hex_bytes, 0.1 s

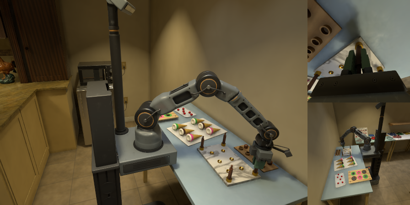R 506 585 681, 1 100 0, -20 0 -98, 15. Base. Camera 1522, 0 37 93, 100 -1 0

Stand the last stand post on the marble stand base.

80180081D800800800FFF800800800
